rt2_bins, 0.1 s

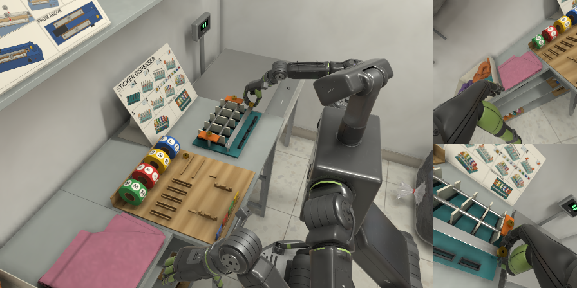R 392 -502 847, 0 2 -100, 97 -22 0, 16, tips 14 32 124, 24 64 125, 6 62 125, -10 43 56, -22 41 51. L 310 438 1020, -1 0 -100, -100 0 1, 96, tips 15 12 123, 21 -106 124, 4 -106 125, -13 -107 122, -28 -104 102. Base. Camera 147 783 1792, 23 -70 -68, -95 -31 0

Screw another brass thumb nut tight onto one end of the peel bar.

0 128 129 128 128 129 95 252 128 128 128 128 128 128 128 128 128 128 128 128 128 128 128 128 128 128 128 128 128 0 128 128 128 128 128 128 128 128 128 128 128 128 128 128 128 128 128 128
